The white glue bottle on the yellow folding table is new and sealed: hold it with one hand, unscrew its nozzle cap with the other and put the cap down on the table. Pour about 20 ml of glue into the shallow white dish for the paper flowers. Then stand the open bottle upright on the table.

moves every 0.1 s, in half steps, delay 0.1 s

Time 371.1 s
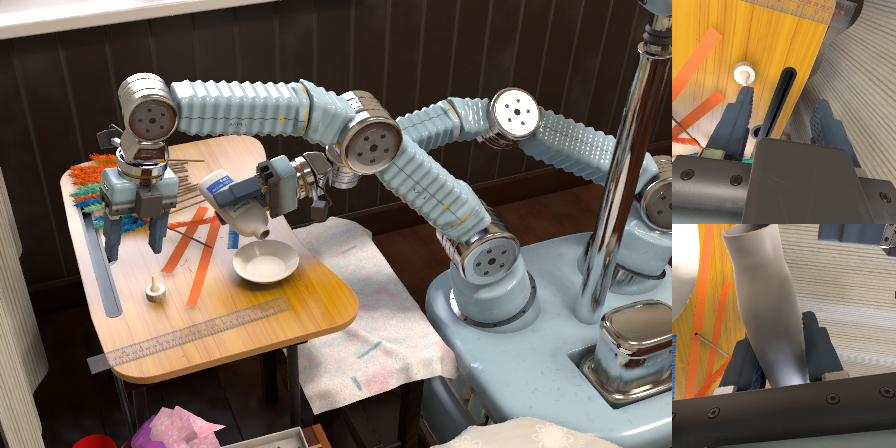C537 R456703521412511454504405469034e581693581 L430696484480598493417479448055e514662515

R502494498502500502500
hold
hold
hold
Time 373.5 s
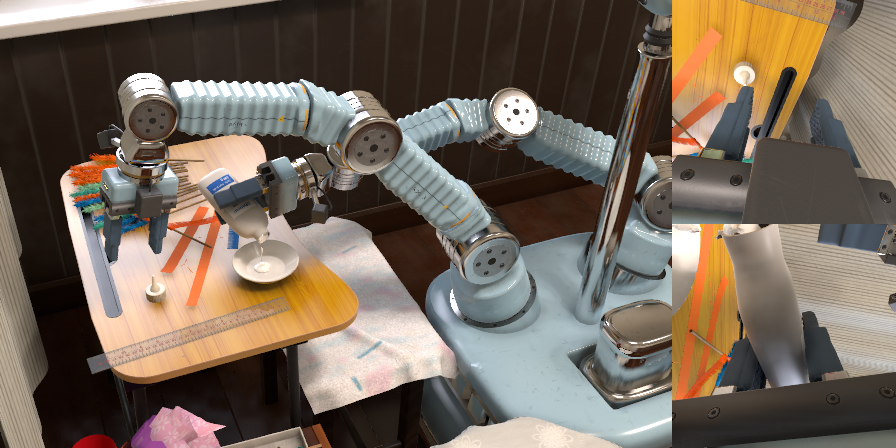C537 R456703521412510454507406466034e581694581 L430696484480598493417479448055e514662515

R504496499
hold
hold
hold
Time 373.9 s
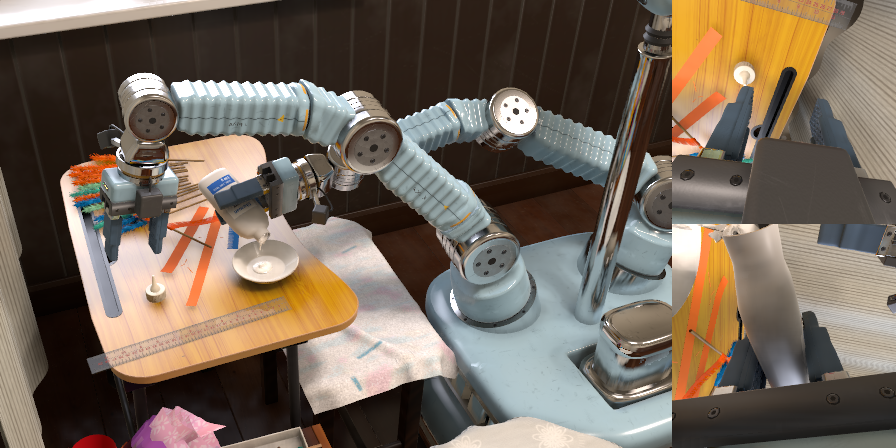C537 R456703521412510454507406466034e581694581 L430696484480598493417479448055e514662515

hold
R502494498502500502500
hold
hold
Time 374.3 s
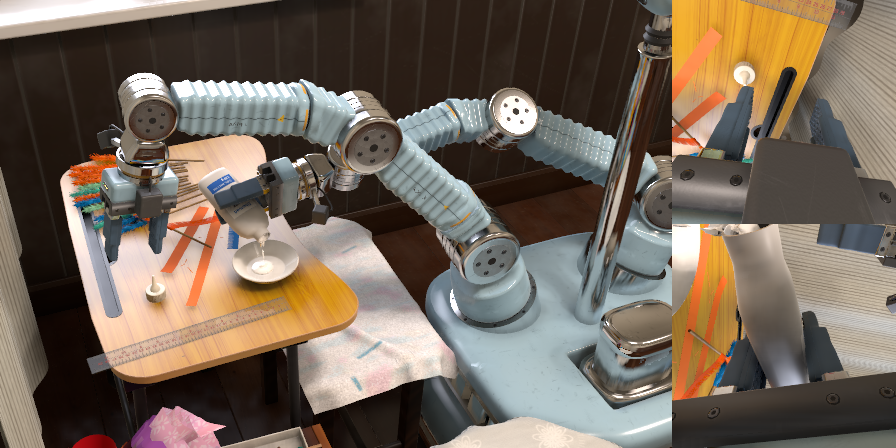C537 R456703520412509454508406466034e581694581 L430696484480598493417479448055e514662515

R502496500
hold
hold
hold
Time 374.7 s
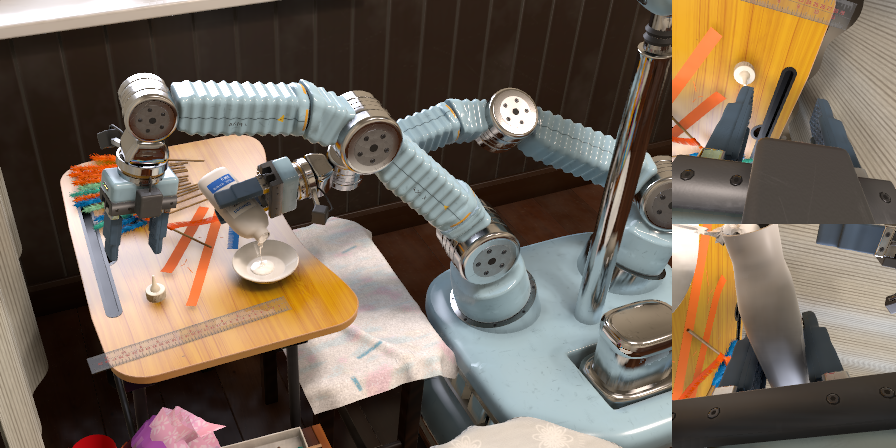C537 R456703521412509454508406466034e581694581 L430696484480598493417479448055e514662515

hold
hold
hold
hold
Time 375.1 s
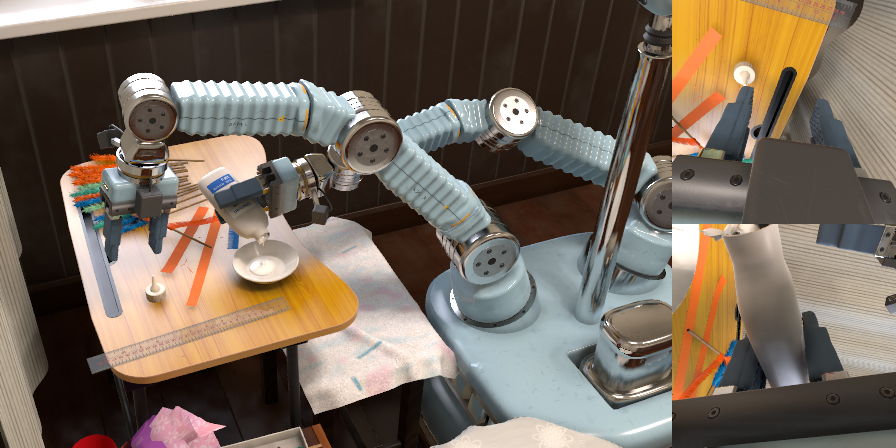C537 R456703521412509454508406466034e581694581 L430696484480598493417479448055e514662515

hold
hold
hold
hold
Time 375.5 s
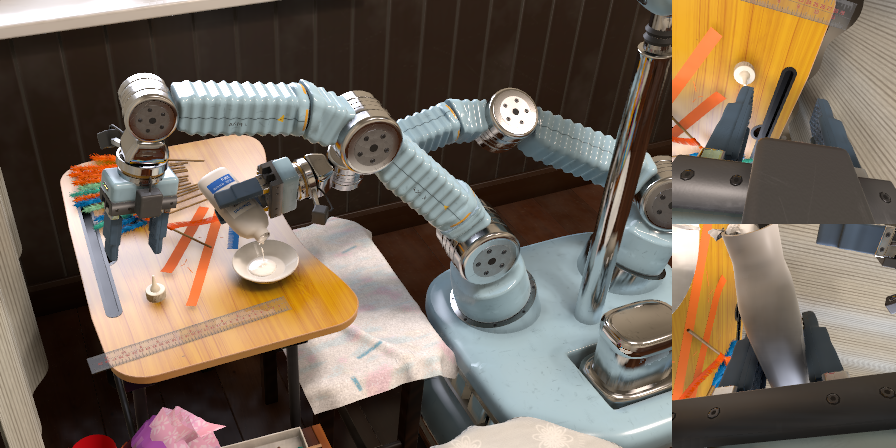C537 R456703521412509454508406466034e581694581 L430696484480598493417479448055e514662515

hold
hold
R502496498502500500500
hold
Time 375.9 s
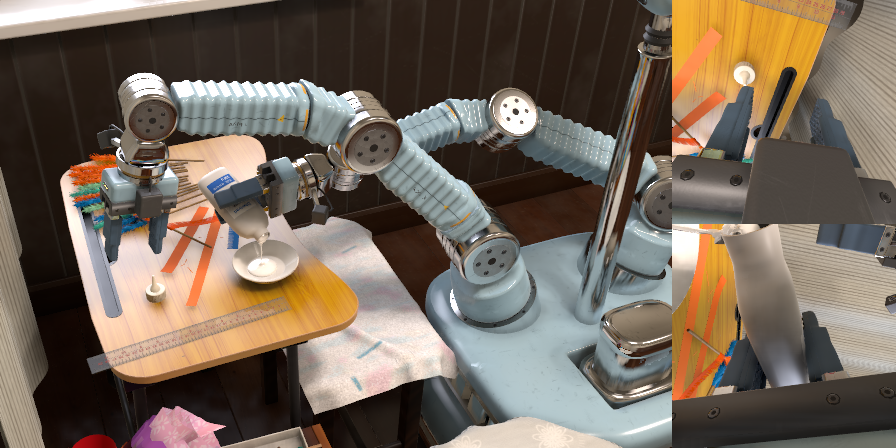C537 R456703521412509454508407465034e581694581 L430696484480598493417479448055e514662515

hold
R504494501
R504494501500500502500
R502494500502500502500
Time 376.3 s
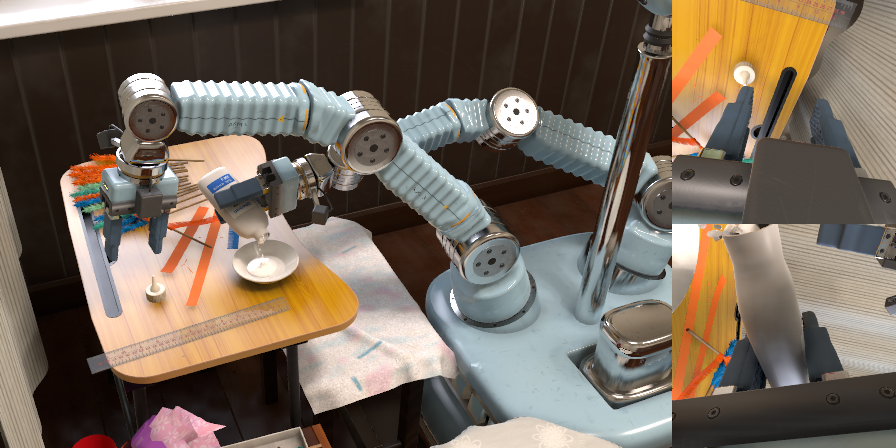C537 R456702521412509454509407465034e581694581 L430696484480598493417479448055e514662515

hold
R502496498
hold
hold
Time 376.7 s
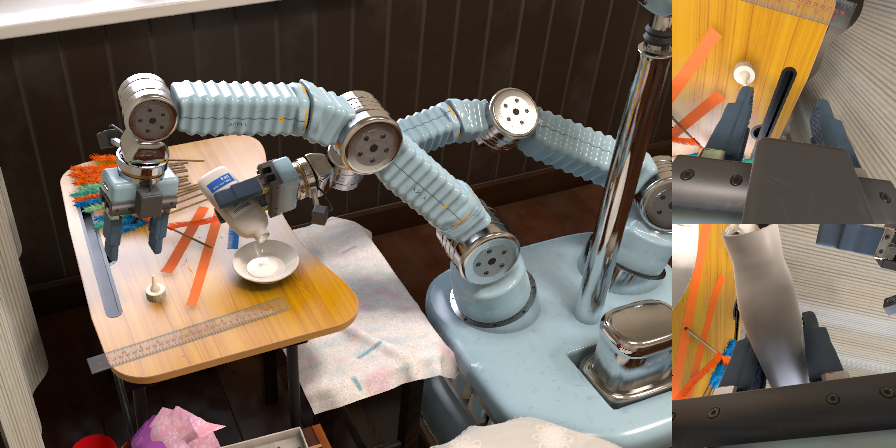C537 R456702520412509454509407464034e581694581 L430696484480598493417479448055e514662515

hold
hold
hold
hold
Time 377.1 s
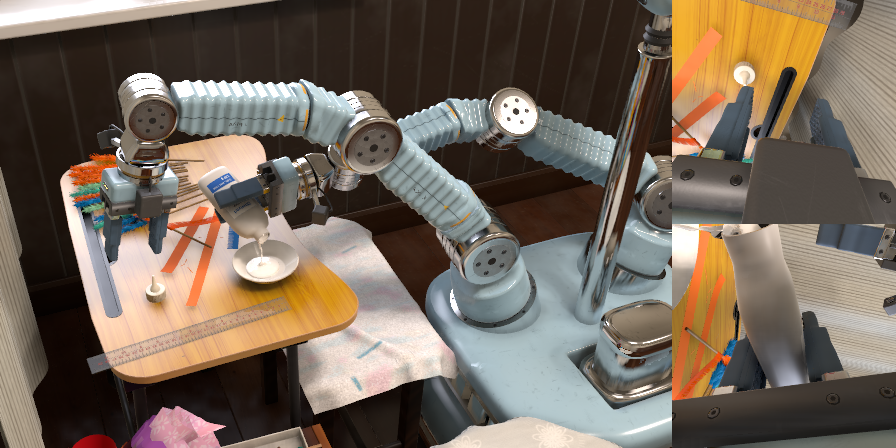C537 R456702521412509454509407464034e581694581 L430696484480598493417479448055e514662515

hold
hold
hold
hold
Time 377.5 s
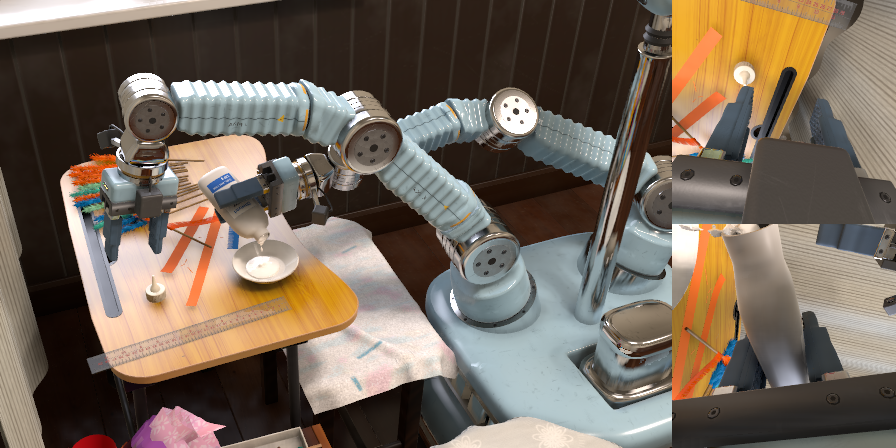C537 R456702521412509454509407464034e581694581 L430696484480598493417479448055e514662515

hold
hold
hold
hold
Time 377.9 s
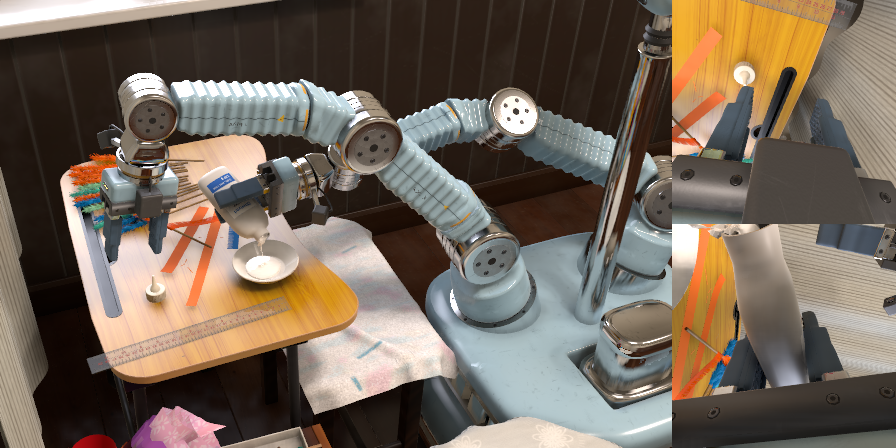C537 R456702521412509454509407464034e581694581 L430696484480598493417479448055e514662515

hold
hold
R502494498502500502500
hold
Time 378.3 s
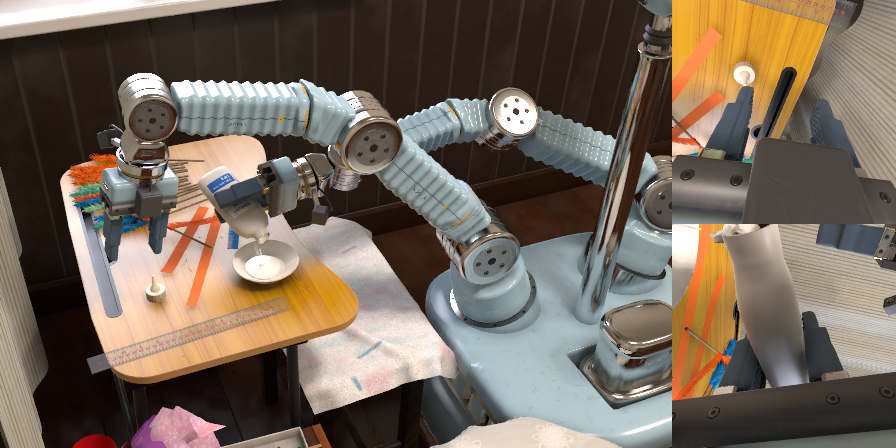C537 R456702520412509454510407464034e581694581 L430696484480598493417479448055e514662515

R502496500500500500500
R502500502495500495500
R502504502488500489500
R499508504481500482500
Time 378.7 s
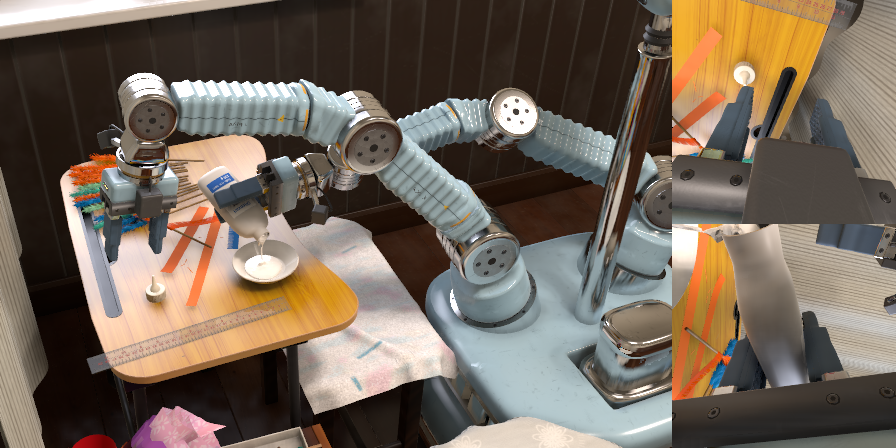C537 R456703521412510454506405468034e581694581 L430696484480598493417479448055e514662515

R497510504474500477500
R497508504470500476500
R500508502470500476500
R501508504470500476500
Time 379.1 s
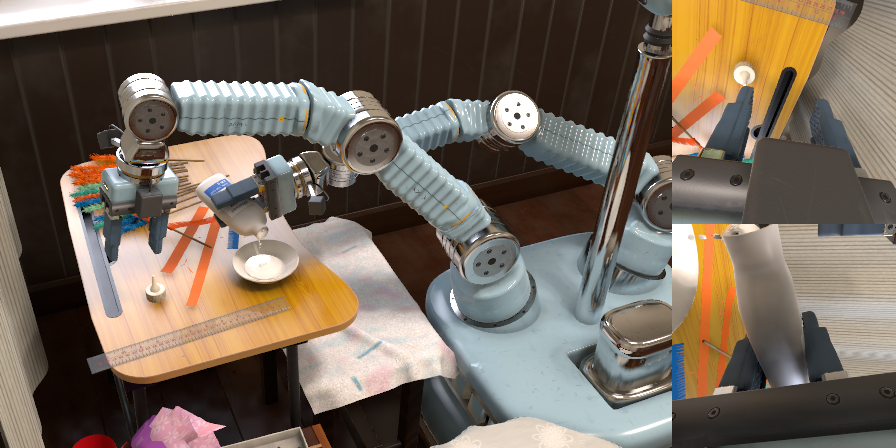C537 R455705522414514452492402484034e581693578 L430696484480598493417479448055e514662515

R502506500468500477500
R502504500468502477500
R502502498467502479500
R505496497467502479500
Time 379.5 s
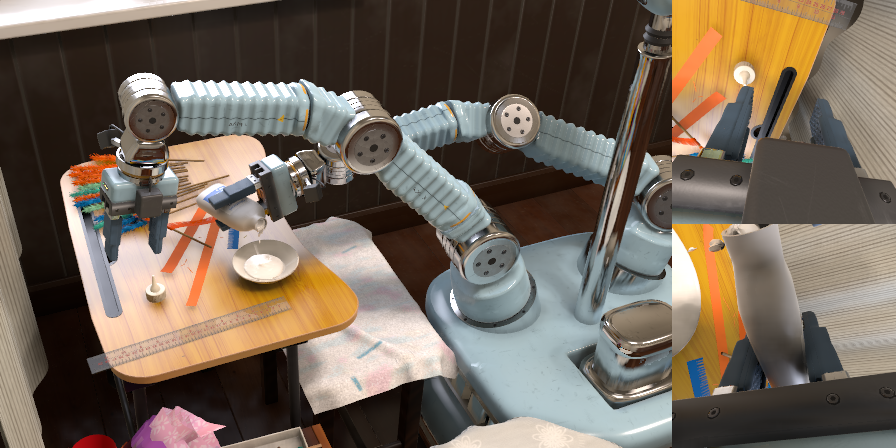C537 R455707522416517448476403508034e581694576 L430696484480598493417479448055e514662515

R507496497467502479500
R507494497473500482500
R505496497480500488500
R504496499489500494500
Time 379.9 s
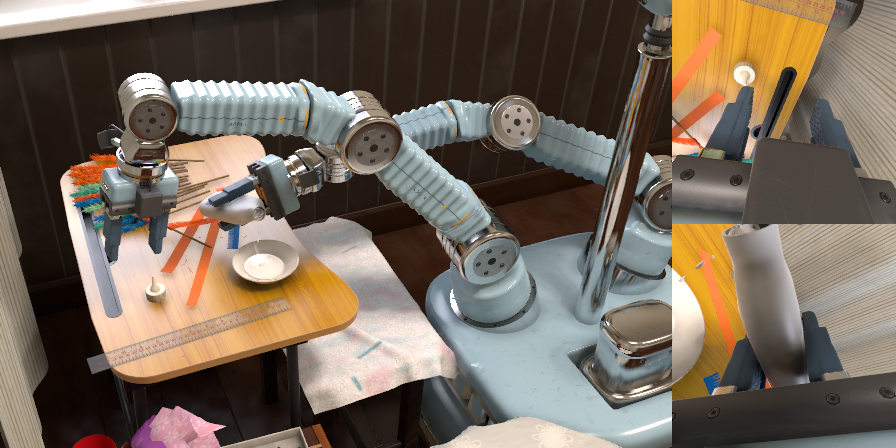C537 R455706521417517446466409523034e581694576 L430696484480598493417479448055e514662515

hold
hold
hold
R502498498
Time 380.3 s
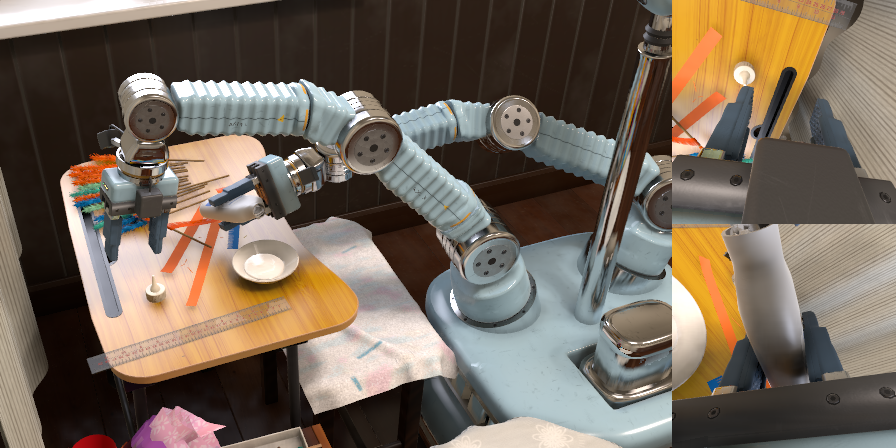C537 R456706521418517446465410525034e581693576 L430696484480598493417479448055e514662515

hold
hold
hold
hold
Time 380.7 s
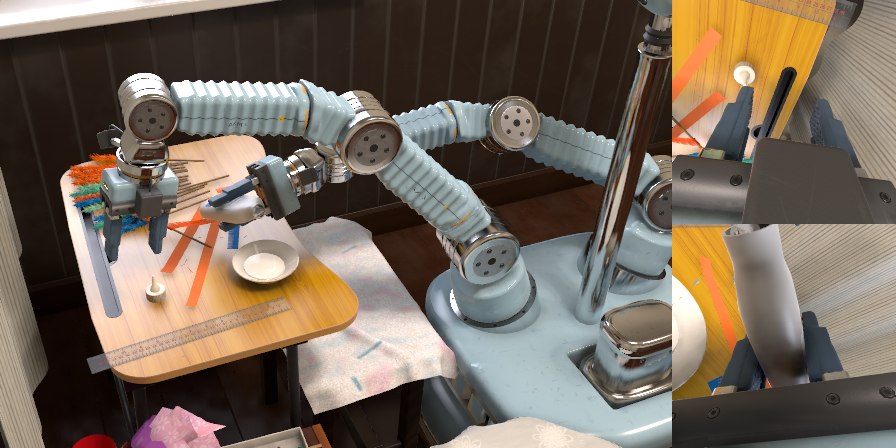C537 R455706521418517446465410525034e581694576 L430696484480598493417479448055e514662515

hold
hold
hold
hold
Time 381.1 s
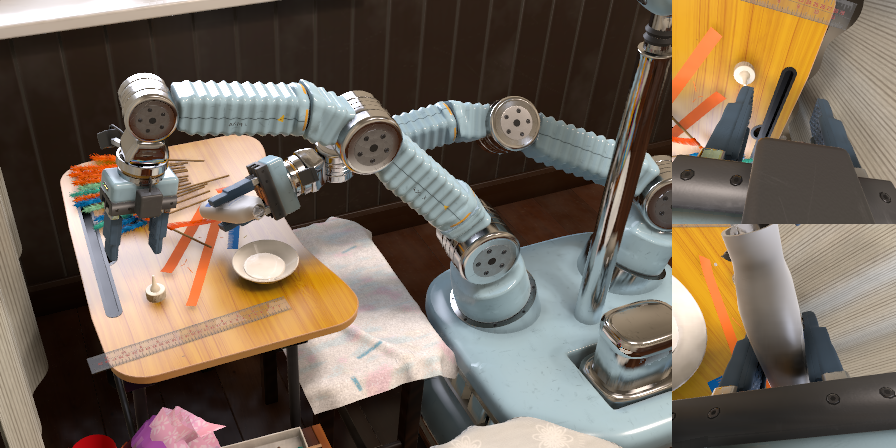C537 R455706521418517446465410525034e581694576 L430696484480598493417479448055e514662515

hold
hold
hold
hold
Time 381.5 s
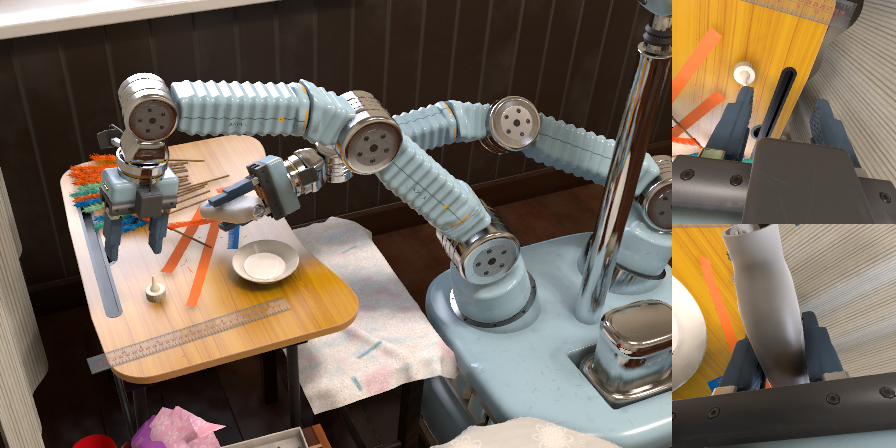C537 R455706521418517446465410525034e581694576 L430696484480598493417479448055e514662515

hold
hold
hold
hold
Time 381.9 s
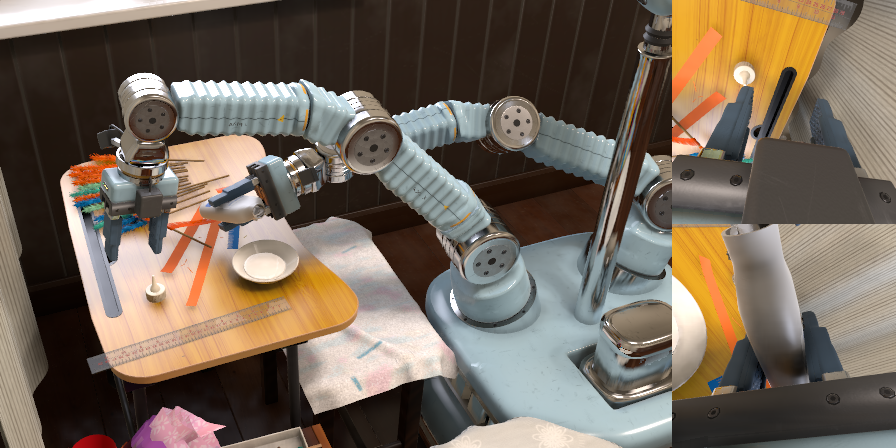C537 R455706521418517446465410525034e581694576 L430696484480598493417479448055e514662515

hold
hold
R504496499498500500500
R504494499494502497500
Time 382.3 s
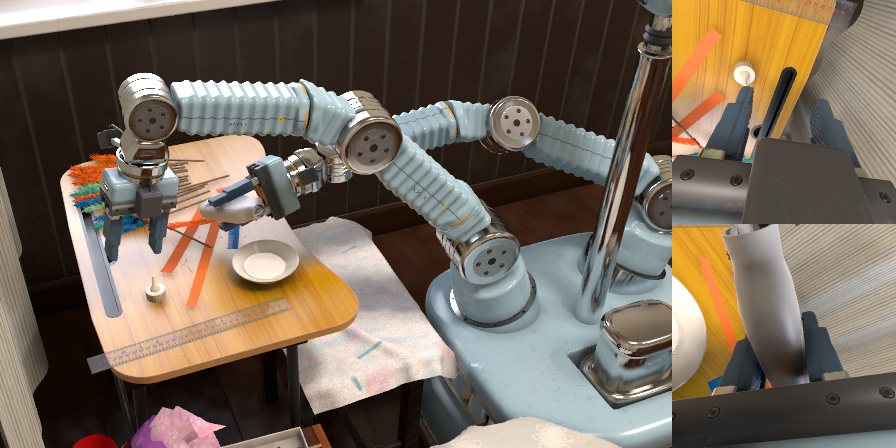C537 R456706521418517446465410525034e581694576 L430696484480598493417479448055e514662515

R504494501491502494500
R504492501484502489500
R504490499474504485500
R504486501467508481500
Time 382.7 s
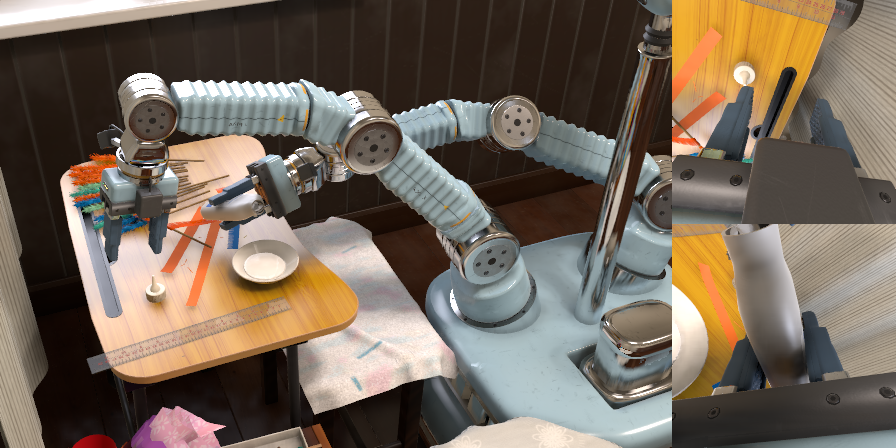C537 R456705521418516446459417537034e581693576 L430696484480598493417479448055e514662515

R503486505465510479500
R504486509466512477500
R506486511466514477500
R507488516468518477500
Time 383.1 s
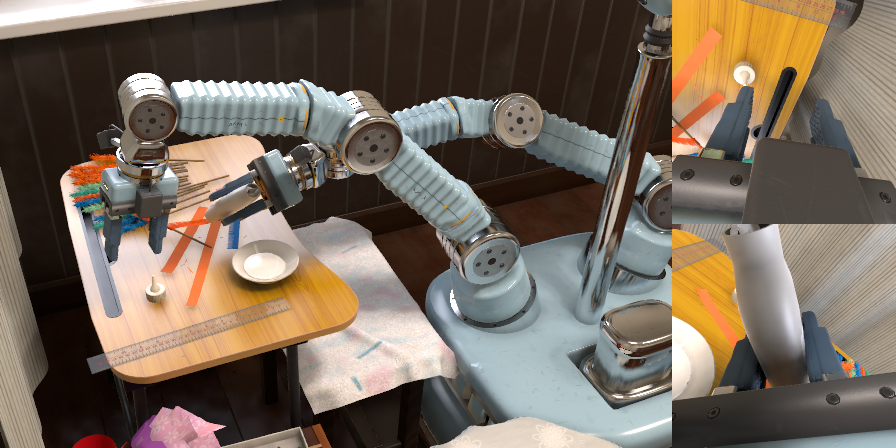C537 R456704522416516448452432556034e582690576 L430696484480598493417479448055e514662515

R509492518467518479500
R513492519467518479500
R516496523465518479500
R522496523465516479500
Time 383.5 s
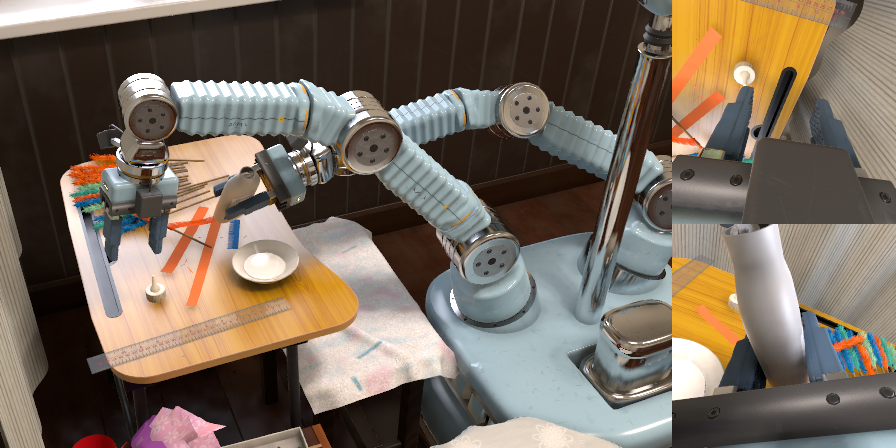C537 R458703527412518455452457577034e585686578 L430696484480598493417480448055e514662515

R526502525465516481500
R530502526465516481500
R531504527465516481500
R532502525465514481500
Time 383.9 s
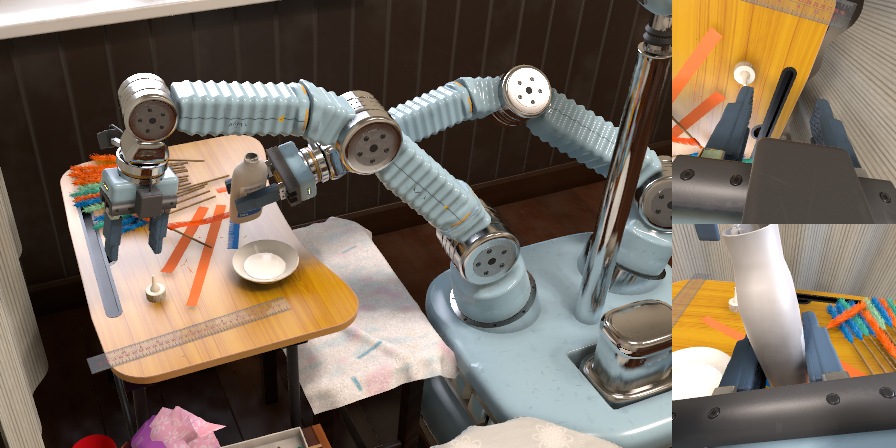C537 R462704531410519460456479588034e587685590 L430696484480598493417480448055e514662515

R530504524467514481500
R523520519476510487500
R514536511485506493500
R506540503
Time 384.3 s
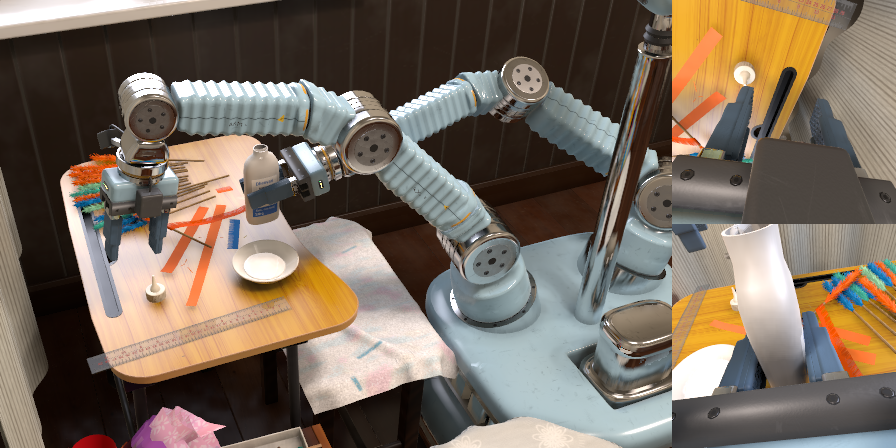C537 R467709535410521463462499592034e587690600 L430696484480598493417480448055e514662515

R504526501
R502512498500500500500
hold
hold
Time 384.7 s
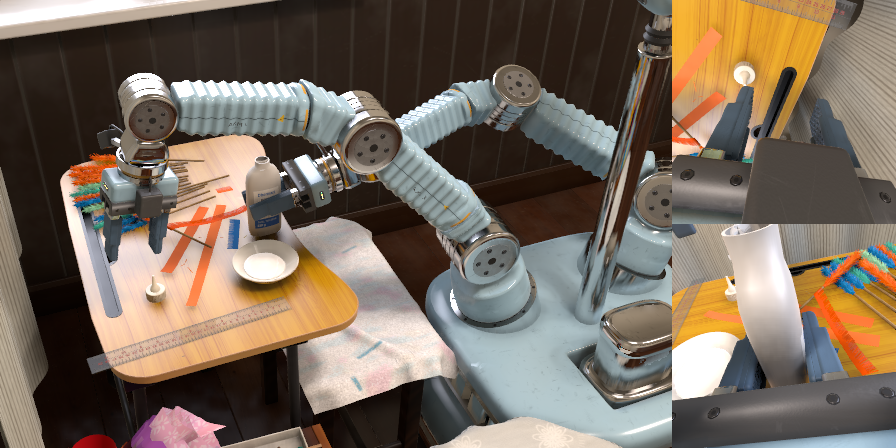C537 R467712535410521463462500593034e586694602 L430696484480598493417479448055e514662515

hold
hold
hold
hold
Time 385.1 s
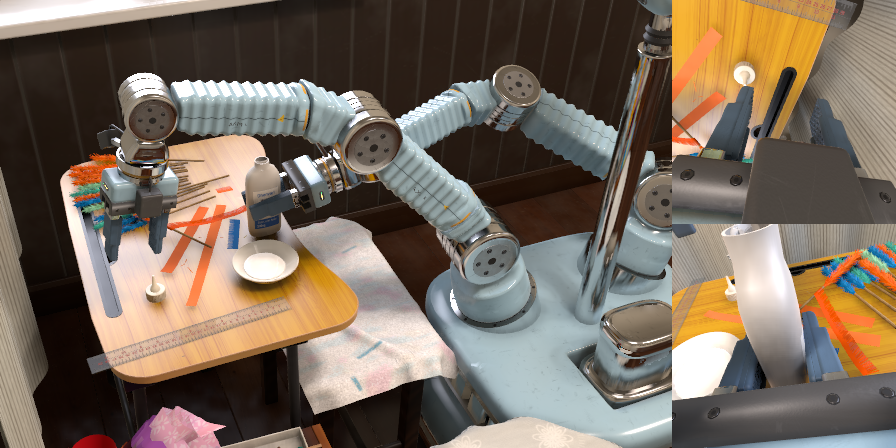C537 R467712535410521463462500593034e586694602 L430696484480598493417479448055e514662515

hold
hold
R502498498500500500526
hold
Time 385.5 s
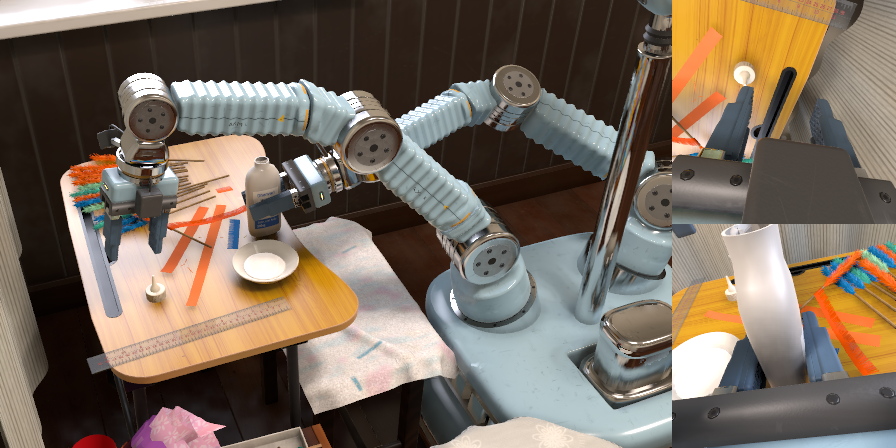C537 R467712535410521463462500593045e586694602 L430696484480598493417479448055e514662515

hold
hold
R504496501500500500534
R511494504
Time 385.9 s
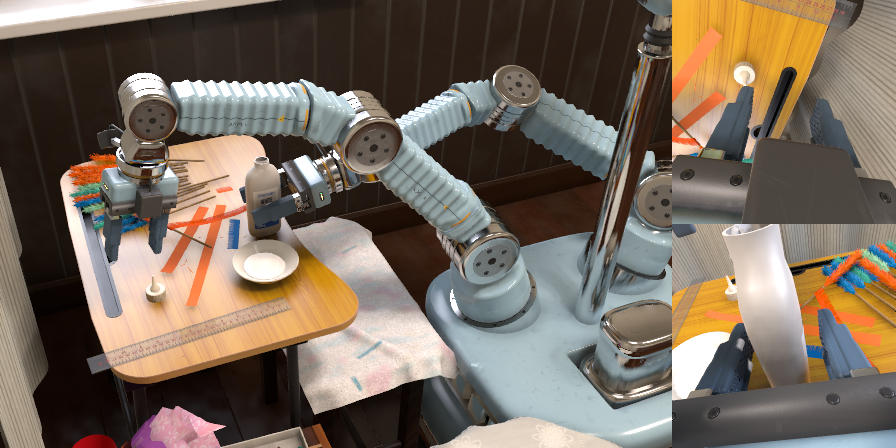C537 R467712535410521463462500593074e586694602 L430696484480598493417479448055e514662515

R521492508
R544488517
R568484526
R585478533
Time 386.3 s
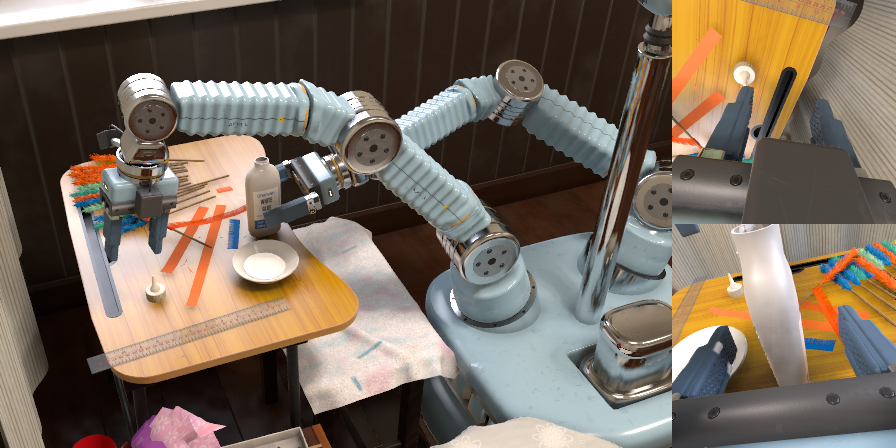C537 R474710538409521463462500593094e590692609 L430696484480598493417480448055e514662515

R591476536
R574480529
R555486521
R529492510
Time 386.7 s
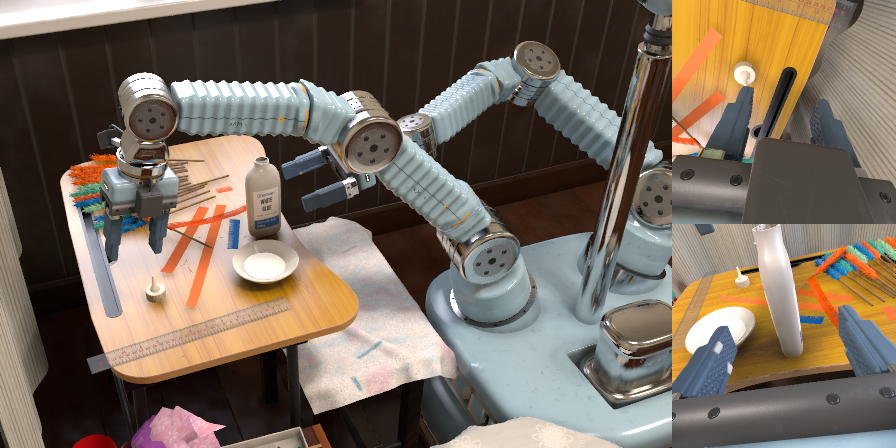C537 R488707544409521463462500593094e599689620 L430696484480598493417480448055e514662515

R513496505
hold
hold
hold
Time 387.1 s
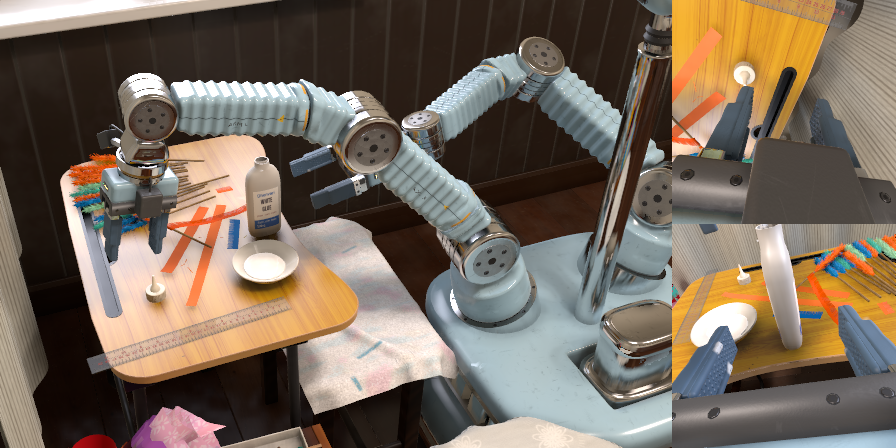C537 R489707544410521463462500593094e600688621 L430696484480598493417480448055e514662515

hold
hold
hold
hold
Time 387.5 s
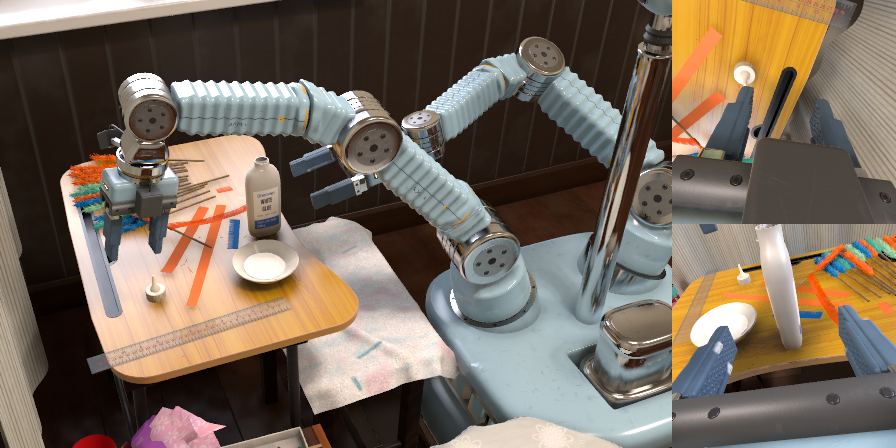C537 R489707544410521463462500593094e600688621 L430696484480598493417479448055e514662515

hold
hold
hold
hold
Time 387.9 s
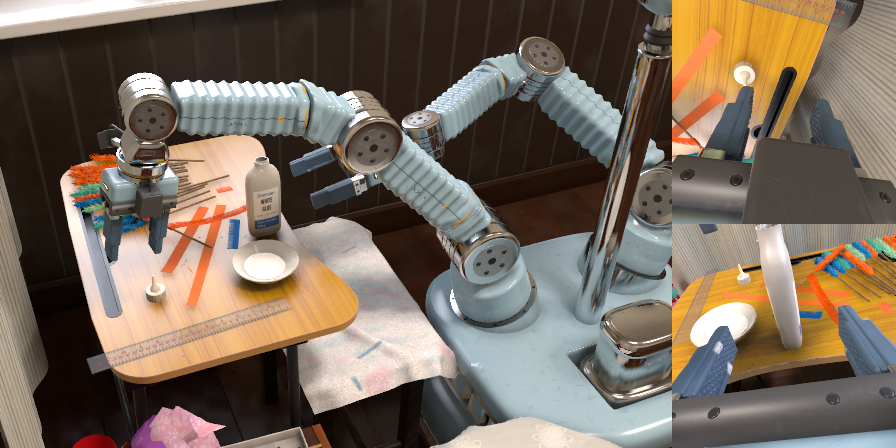C537 R489707544410521463462500593094e600688621 L430696484480598493417479448055e514662515

hold
hold
hold
hold
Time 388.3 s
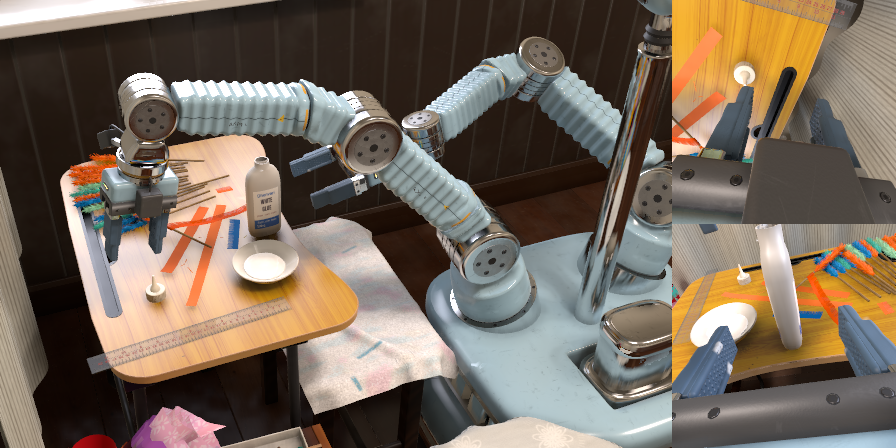C537 R489707544410521463462500593094e600688621 L430696484480598493417479448055e514662515

done
